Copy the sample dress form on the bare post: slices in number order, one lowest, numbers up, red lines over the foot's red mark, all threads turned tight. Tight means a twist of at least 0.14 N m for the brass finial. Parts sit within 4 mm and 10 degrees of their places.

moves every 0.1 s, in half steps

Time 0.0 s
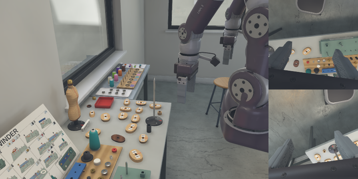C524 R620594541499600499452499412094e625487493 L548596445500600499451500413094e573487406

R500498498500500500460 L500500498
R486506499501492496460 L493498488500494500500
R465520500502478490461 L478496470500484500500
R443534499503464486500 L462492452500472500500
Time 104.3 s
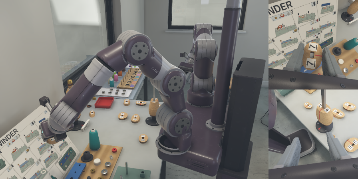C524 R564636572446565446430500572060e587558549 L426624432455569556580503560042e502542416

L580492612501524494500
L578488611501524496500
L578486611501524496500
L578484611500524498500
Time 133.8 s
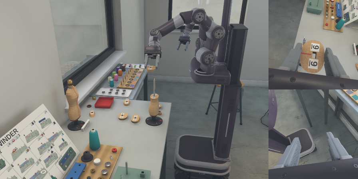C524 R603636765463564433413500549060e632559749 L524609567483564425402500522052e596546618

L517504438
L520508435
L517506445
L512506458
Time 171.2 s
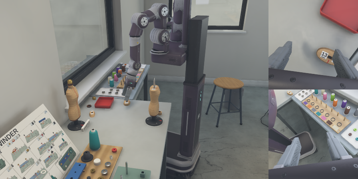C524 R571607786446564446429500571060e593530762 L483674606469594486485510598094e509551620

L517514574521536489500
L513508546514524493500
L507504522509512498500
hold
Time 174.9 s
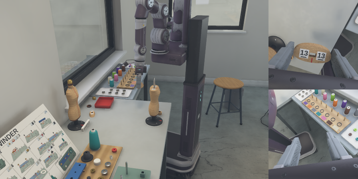C524 R571607786446564446429500571060e593530762 L507647599495600495504505600085e517524613

L571418443507498489500
L571420443508500492500
L579416439510502494500
L581414445510502500500
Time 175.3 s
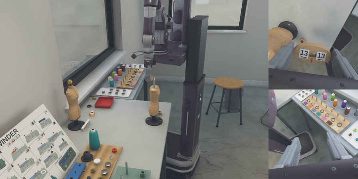C524 R570606786446564446429500571060e593530762 L522630587498600501504499600085e529509608

L584422450510502502500
L581422445511504505500
L566428430508508510500
L546434412501510515500e531508499
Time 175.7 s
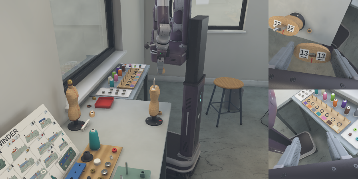C524 R571607786446564446429500571060e593530762 L537614574491599507509494599085e542504614

Re501496504 L518450401496512517500e520518476
L493468402491516520500e512522458
L474492422491516520500e506522450
L467512449496512517500e501524453
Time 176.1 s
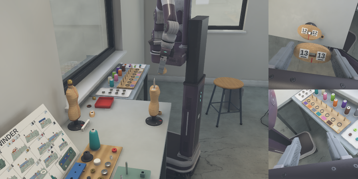C524 R571606786446564446429500571060e593530762 L535610556478597505520499598085e545509607

L473514475500506510500e499518469
L487506493499502504500e499508487
Le500500498
hold
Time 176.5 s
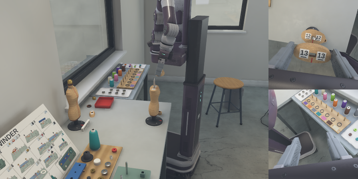C524 R571606786446564446429500571060e593530762 L532611554475597505522500598085e545511603

L500500500
hold
L491502502
L476504507
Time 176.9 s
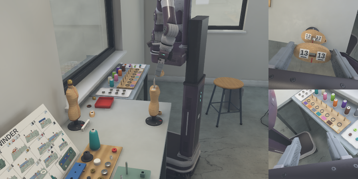C524 R571606786446564446429500571060e593530762 L531612554475597505522500598085e545511603

L463508508
L465508508
L474512506501500502500
L485518503
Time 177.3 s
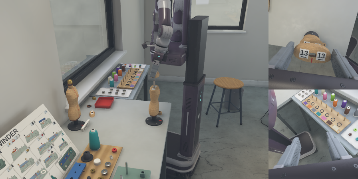C524 R570607786446564446429500571060e593530762 L525614555475597506522500598085e542511602

L493522502
L498524501
L500526502
L500526502
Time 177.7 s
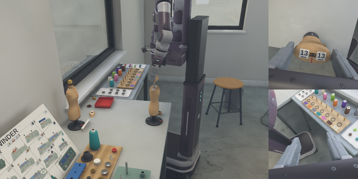C524 R571606786446564446429500571060e593530762 L525620555474596506522500598085e541513599

L500530502
L500538500
L498542500
L498540500
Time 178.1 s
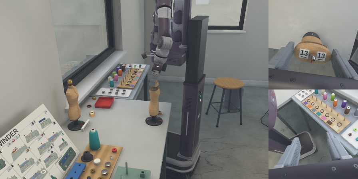C524 R571607786446564446429500571060e593530762 L525628555474596506522500598085e541517594

L500532500
L500522500
L498514500
hold
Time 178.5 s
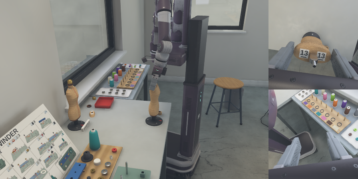C524 R571607786446564446429500571060e593530762 L525633555474596506522499598085e541520591

hold
L500500500498500500510
hold
hold
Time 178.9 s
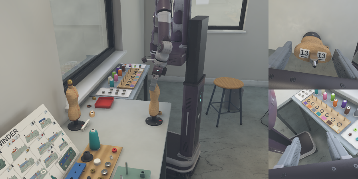C524 R571607786446564446429500571060e593530762 L525633555474597505522500598094e541520591

hold
L500496502
L504476501
L511448498
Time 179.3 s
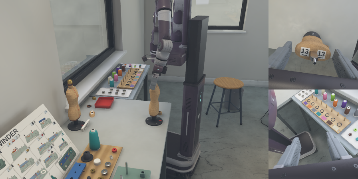C524 R571606786446564446429500571060e593530762 L525630555474597505522500598094e541519592

L508426500500508498500
L500416502500522498462
L471446508501542496500
L439488514501562494500
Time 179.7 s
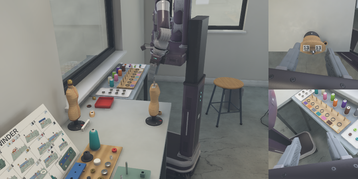C524 R571607786446564446430500571060e593530762 L523617556478597510543500590056e540513600

L424516519501572494500
L424524519501574496500
L429526520501574496500
L435528521501574496500
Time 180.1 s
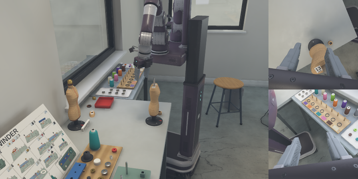C524 R570606786446564446429500571060e593530762 L507622560491598520584497554056e529517596

L438532520500574498500
L440536518500574498500
L444538517500574498500
L447540516500572498500
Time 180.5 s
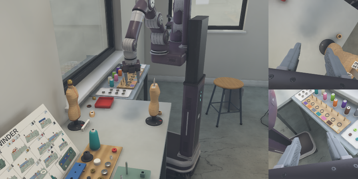C524 R570606786446564446429500571060e593530762 L495630564505597522600494501056e517523593

L449542514499572496500
L454544512499572496500
L454544512501572496500
L454544512501572496500
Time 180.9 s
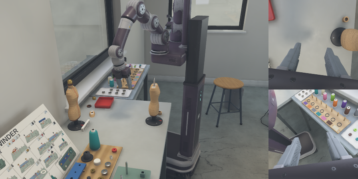C524 R570606786446564446429500571060e593530762 L485640567519597516586491449056e504531593

L454542510501572494500
L454542510501572494500
L452540511499572494500
L452538511500572492500
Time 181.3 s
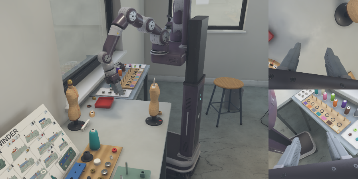C524 R570606786446564446429500571060e593530762 L474649569530595503546489412056e492540596

L450538513500572492500
L447538514502572492500
L445536514500572490500
L443534515500572490500
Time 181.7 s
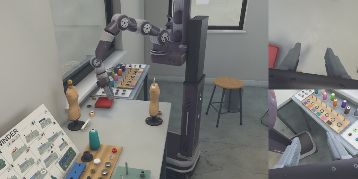C524 R570607786446564446429500571060e593530762 L463657572534593487493488401056e481549602

L440534517500572490500
L439534516500572490500
L439534516498572489500
L438532518498572489500
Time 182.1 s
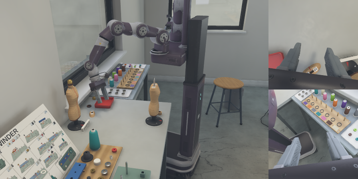C524 R570607786446564446429500571060e593530762 L449665575531590469442492419056e473559610

L436532518498572489500
L434532519498572489500
L438530520498568491500
L444528519498564491500
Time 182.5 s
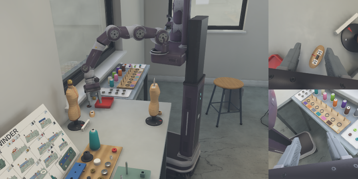C524 R570607786446564446429500571060e593530762 L436672580519588456409499459056e468568618

L453522517498554491500
L464516514497540495500
L480508507499522498500
L495502503500508500500
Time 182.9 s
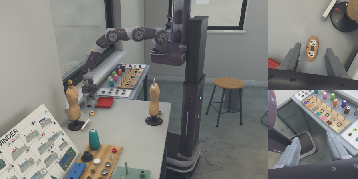C524 R570607786446564446429500571060e593530762 L429676583511586451401503483056e466573622

hold
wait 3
L502498499
hold
hold
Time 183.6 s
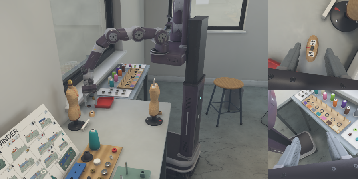C524 R570607786446564446429500571060e593530762 L429676583510587451401502483056e466573622

L504518493
L506538485
L506546483
L505540487
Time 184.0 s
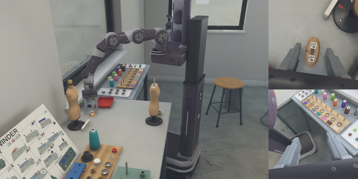C524 R570607786446564446429500571060e593530762 L430684580511587451401503483056e466579621

L504528491
L503518495
L501512496
L503510497
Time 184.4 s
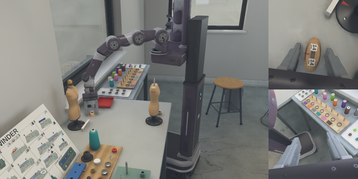C524 R570607786446564446429500571060e593530762 L430688579511587451401502483056e466585620

hold
L503502497
hold
L502502499500498500460
L502502499500498500460
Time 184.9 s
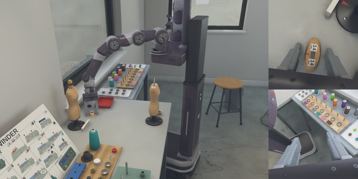C524 R570607786446564446429500571060e593530762 L430688579510587451401502483048e466585620

L502502499500500500460
L504504499500500498490
L504504499500500498490
L504504499500500498490
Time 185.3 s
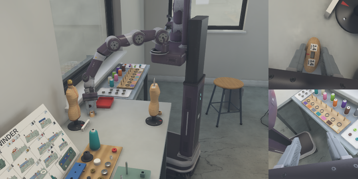C524 R570607786446564446429500571060e593530762 L430688579510587451401501483036e466585620

hold
hold
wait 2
L504476499500500498507
L507444496
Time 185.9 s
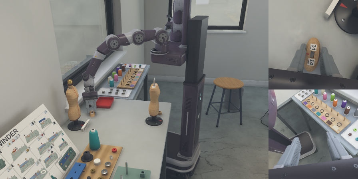C524 R570607786446564446429500571060e593530762 L430685578510586451401502483034e466583620

L522418485502500499500
L543402475507500498500
L566400466509502496500
L584404460510502494500
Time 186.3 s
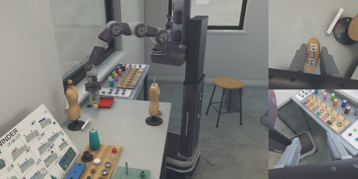C524 R570607786446564446429500571060e593530762 L440665572510589455401504485033e471561615

L590408460509502496500
L594410461509502496500
L595410463509502498500
L597412466506502499500
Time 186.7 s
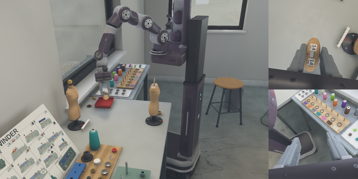C524 R570607786446564446429500571060e593530762 L459646564510591460401505488033e484539608

L599414466504502499500
L600414469504502499500
L604416471502504500500
L605418476
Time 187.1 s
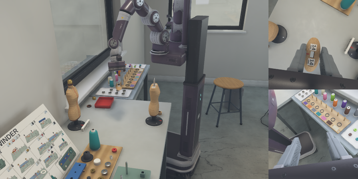C524 R570607786446564446429500571060e593530762 L480629557507592461401504491033e503522607

L606420478498502501500
L608420481496504501500
L609422481494504501500
L609424483491502502500
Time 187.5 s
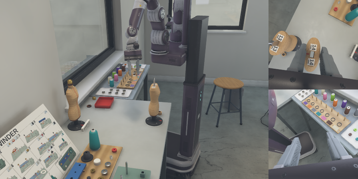C524 R570607786446564446429500571060e593530762 L502612552504591458400501493033e522509614

L606428486489502502500
L599436491490502500500
L580448493490500498500
L559462496492498498500
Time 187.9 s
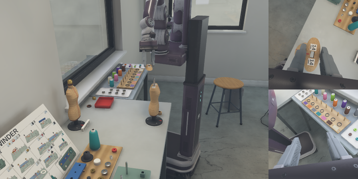C524 R571607786446564446430500571060e593530762 L521600550502587451400499495033e536503625

L532478497
L510492500499500498500
L500498500
hold
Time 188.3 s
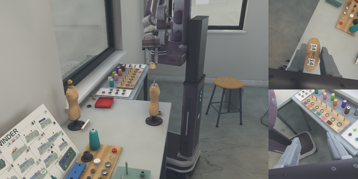C524 R570607786446564446429500571060e593530762 L524598550503587450400500494033e537502627

hold
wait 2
L498500501
hold
hold
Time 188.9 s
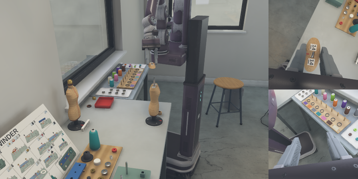C524 R571607786446564446429500571060e593530762 L523598550503587450400500494033e537502627

hold
B498499495
B490496482
B480492465
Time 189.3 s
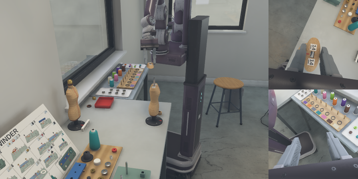C524 R576607786444565448432501573060e597530762 L520599552502587450400501498033e538502628

L508498500500500502500 B471489450
B467487441
B465487439
B468488444
